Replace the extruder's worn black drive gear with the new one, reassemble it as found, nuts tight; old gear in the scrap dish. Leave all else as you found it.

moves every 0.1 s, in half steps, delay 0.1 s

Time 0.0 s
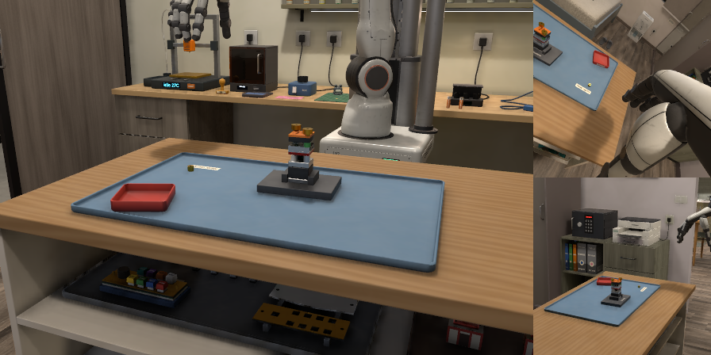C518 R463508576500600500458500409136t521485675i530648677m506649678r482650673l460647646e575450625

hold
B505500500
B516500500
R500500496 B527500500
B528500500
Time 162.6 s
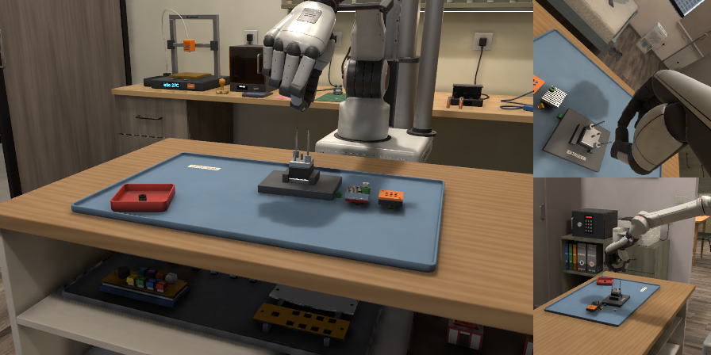C518 R514540476485599506461500408000t525556654i527574656m509562596r486558585l470557577e566452600

Rt559545485i504601502m495554579r496519566l499501537
Rt551560467i510607477m496633557r490588581l486540567
Rt518564455i512562473m499640508r489649528l471604546
Rt495548462i509523482m502588473r493623483l474606507
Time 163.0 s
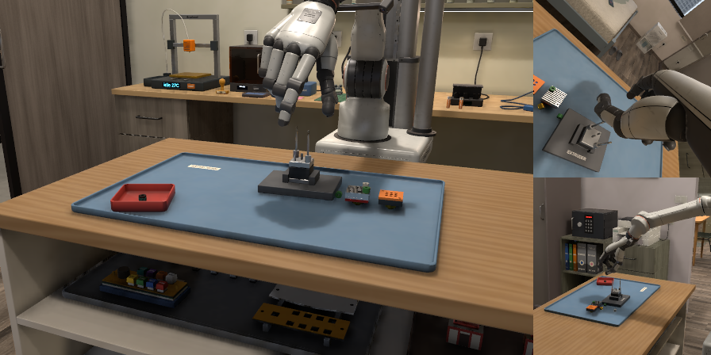C518 R514540476485599506461500408029t587599642i528676662m504623679r482582657l469561621e566452599

Rt492523479m502523486r499558468l484563481
Rt494504499i503498502m501496503r500510490l500517488
Rt495489514i503486512m500442526r502468522l502494505
Rt485479524i503469523m501372500r507392525l510444519
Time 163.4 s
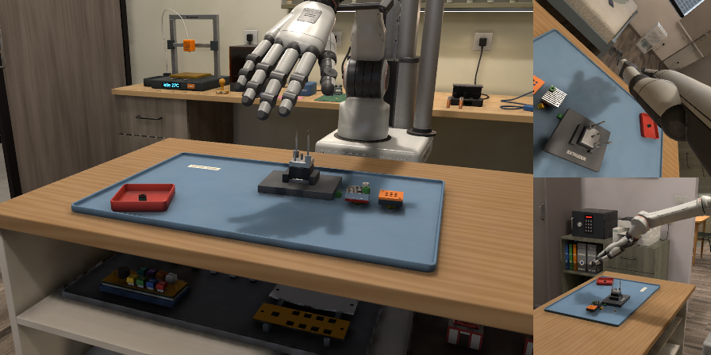C518 R514540476485599506461500408036t586645605i537698645m506706657r475704641l442665630e566452600

Rt472473523i504474518m501365436r510357470l522395490
Rt469478517i501474514m501420413r508396419l523404445
Rt479488504l526456436
Rt490497499l506494460
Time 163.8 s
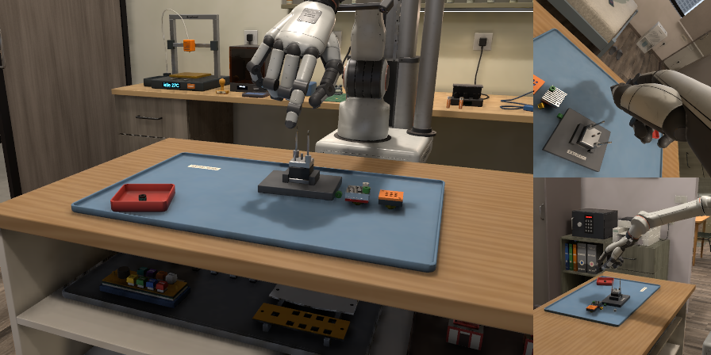C518 R514540476485599506461500408000t556617634i541665668m507556610r485554619l464558619e566452600

Rt498497499m500501495l499501486
R502500502r500500497
R514498502500508498500r500502495l500501498
R530498503499516494500t500499500r500500497
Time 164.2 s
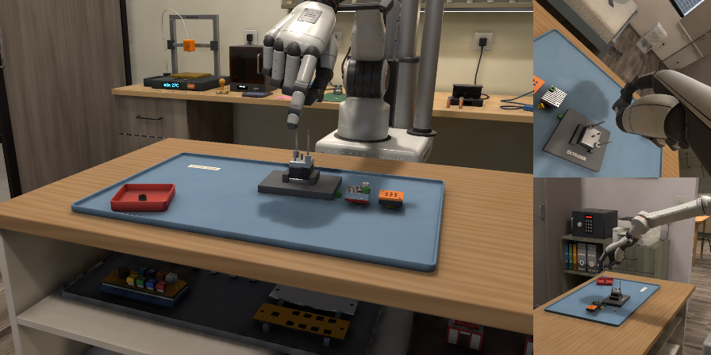C518 R514540476485599506461500408000t547612634i541656672m508557591r486552587l469553579e566452600

R551498505499524492500t499500500r500501498
R565498505501530490500
R573496504501534488500
R573498504500534486500
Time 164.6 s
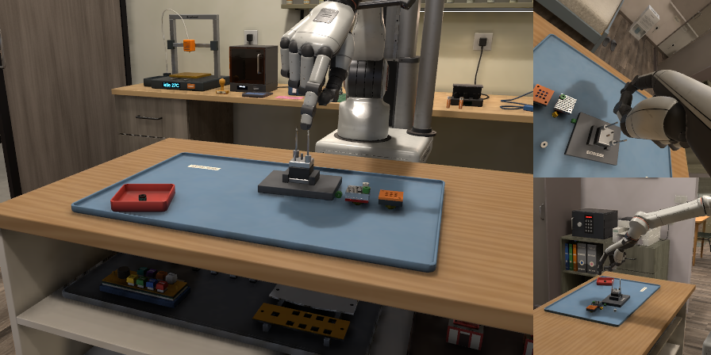C518 R523540476491599507448502415000t546611634i541656672m508557591r486553584l469553578e568452600

R571498506500532486500
R571500506501532488500
R575502506501530488500
R573510504503526490500
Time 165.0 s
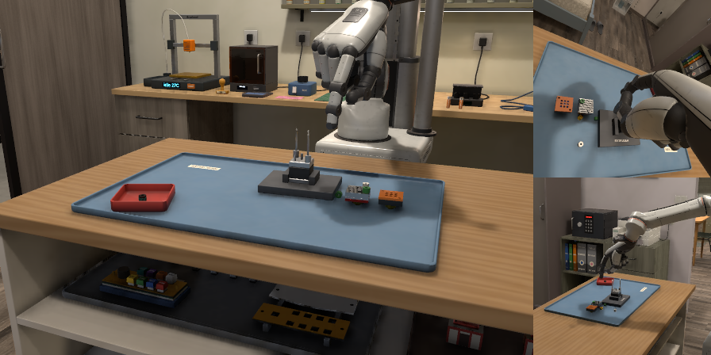C518 R542540477504600507426508433000t546611634i541656672m508557591r486554583l469553578e570452600

R565538505503516494500
R555570504502504496500
R535590504
R512590503
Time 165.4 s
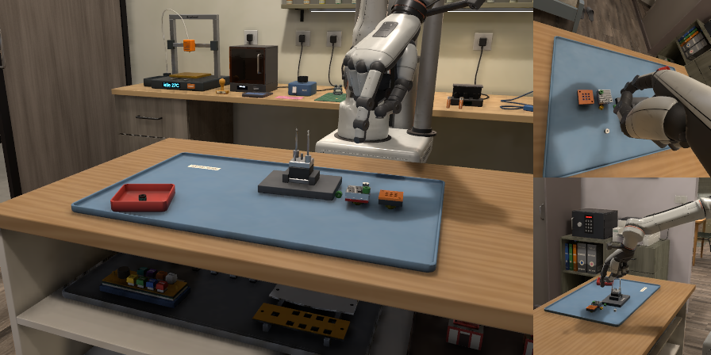C518 R555545477509599507419511443000t546611634i541656672m508557591r486554583l469553578e572453596

R502574502
R500550502
R498524504
hold
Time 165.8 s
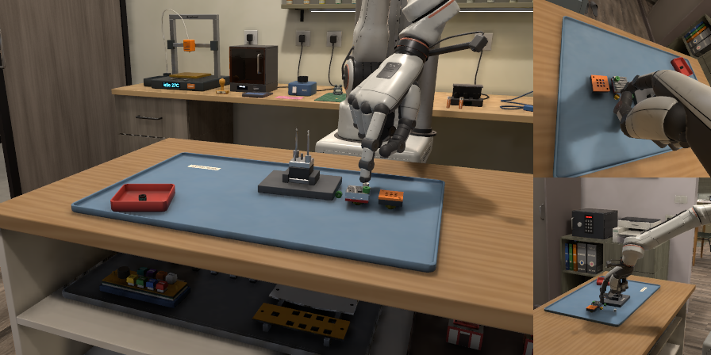C518 R559564477510599507419513443000t546611634i541656672m508557591r486554583l469553578e573454591

hold
R500498502
hold
R500502500
R498506500
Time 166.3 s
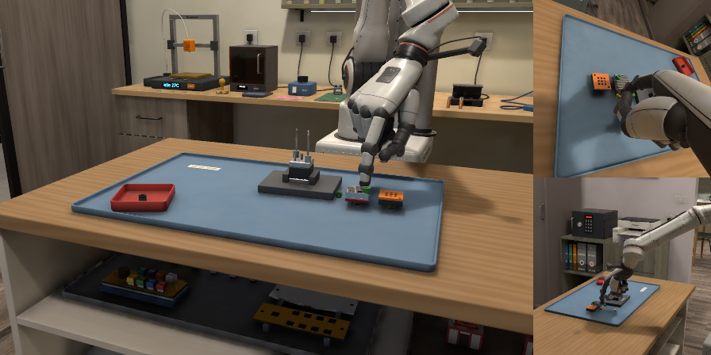C518 R559565478510599507419512443000t546611634i541656672m508557591r486554583l469553578e573454591

R498508502
R500506502
R500506502
R498508502
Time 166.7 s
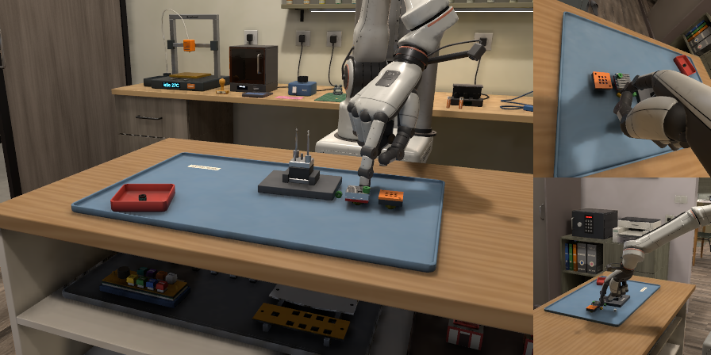C518 R559567477510599507419513443000t546611634i541656672m508557591r486554583l469553578e573454590

R498508502
R500506502
hold
R498498502
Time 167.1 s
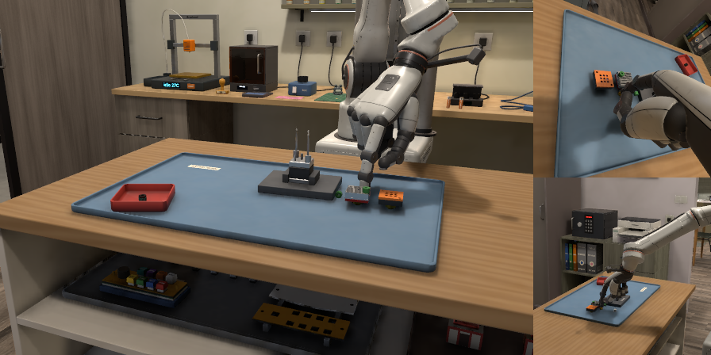C518 R559569477510599507419512443000t546611634i541656672m508557591r486554583l469553578e573455589

Ri500499501
hold
hold
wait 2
R504500504i501500500
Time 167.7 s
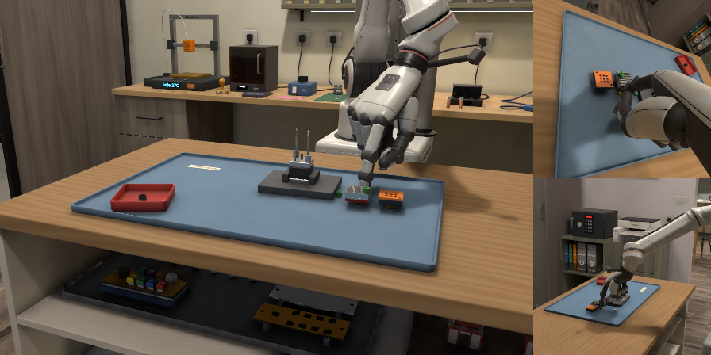C518 R559569477510599507419512443000t546611634i541656673m508557591r486554583l469553578e573455589

R509502507
R509502509
R509502509
R509500507i500498501
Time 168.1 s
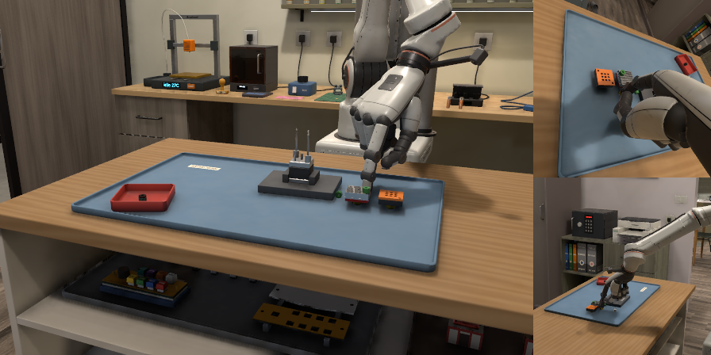C518 R560569478510599506419512443000t546611634i541657672m508557591r486554583l469553578e573454590

R507498507
R503494506
R498492502i500498500
R496492496
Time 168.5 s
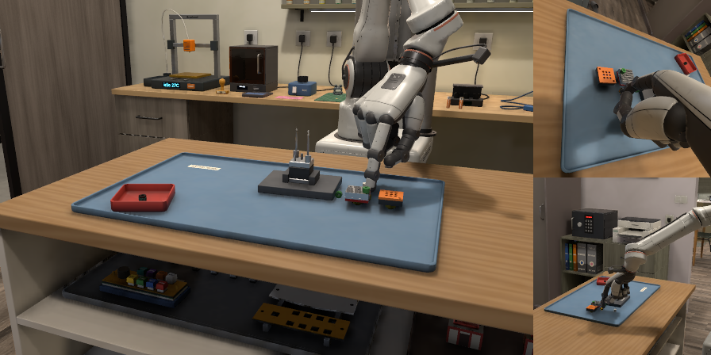C518 R562569479510599507419512443000t546611634i541656673m508557591r486554583l469553578e574454591

R491496495i500501499
R489498493
R491498493
hold
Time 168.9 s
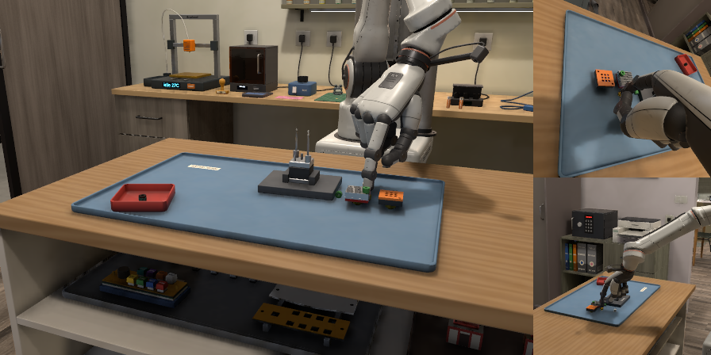C518 R560568478510599507419513443000t546611634i541656672m508557591r486554583l469553578e573454590

R498498500
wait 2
R496502500
R494506501
R498506504
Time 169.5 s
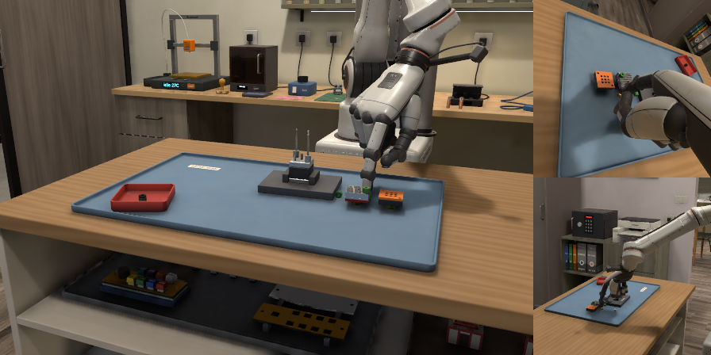C518 R559568477510599507419512443000t546611634i541656672m508557591r486554583l469553578e573455589

R505502508
R509500511
R509500511
R509500511500500500500i499499501
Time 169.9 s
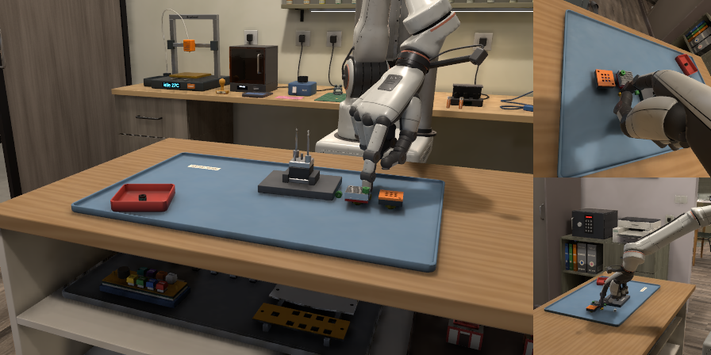C518 R560569478510599507419512443000t546611634i541657671m508557591r486554583l469553578e573455590

R509502511
R511502511i499498501
R511502511
R507498509
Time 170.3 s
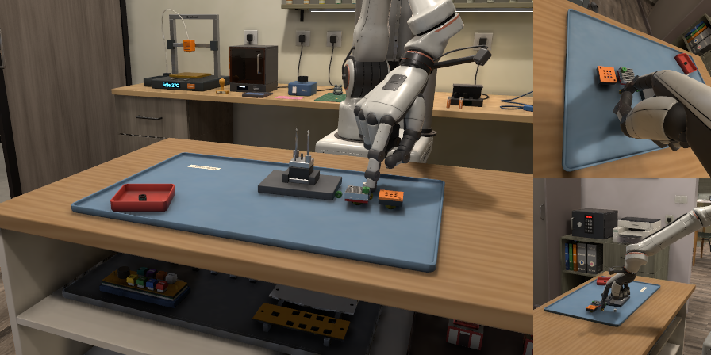C518 R562569480509599506419511442000t546611634i541658672m508557591r486554583l469553578e574454591

R503492506i500498501
R498488500
R494486497i501501500
R491492493
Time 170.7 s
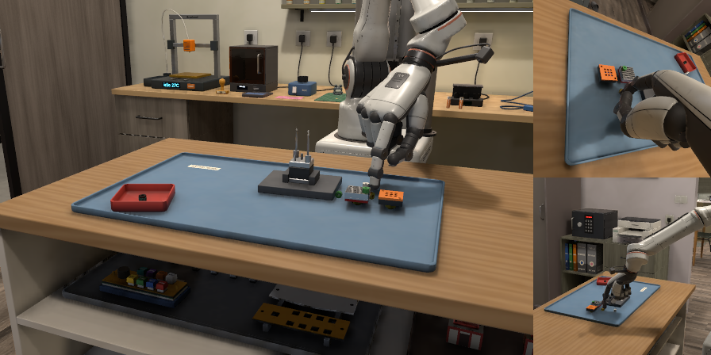C518 R563568481510599507419512443000t546611634i540655673m508557591r486554583l469553578e574454592

R491496491
R489498491
R489496493
R489496493
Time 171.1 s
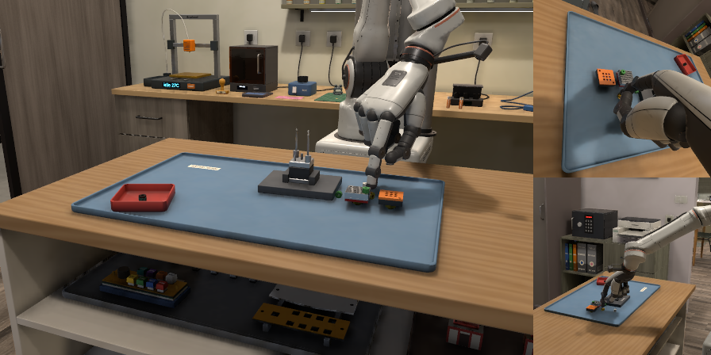C518 R562567479510599507419512443000t546611634i541656673m508557591r486554583l469553578e574454591

R489496493
R493498495
hold
hold
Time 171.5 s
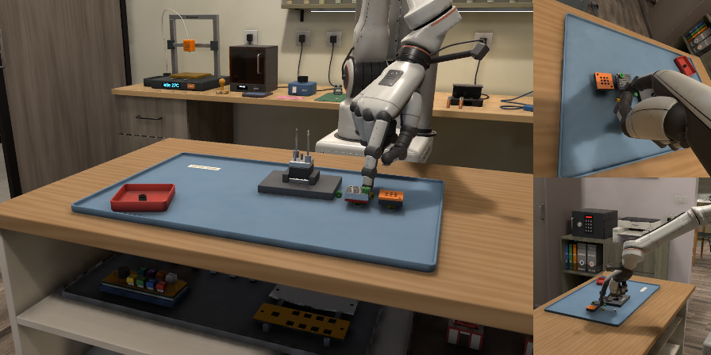C518 R560567477510599507419512443000t546611634i541656673m508557591r486554583l469553578e573455590

hold
R501504506
R503510508
R505512510
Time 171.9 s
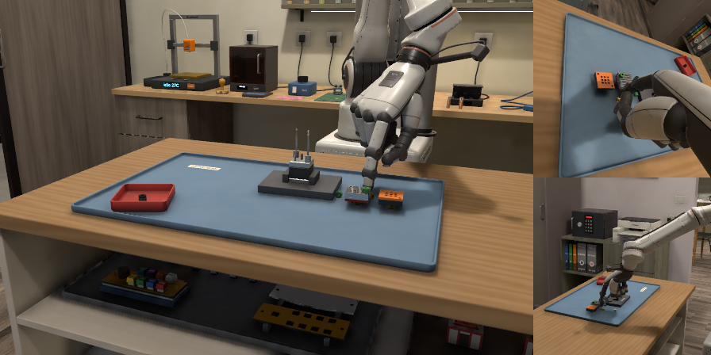C518 R560568477510599507419512443000t546611634i541656673m508557591r486554583l469553578e573455590

R507508509
R509502511
R511500513i500499500
R514500515
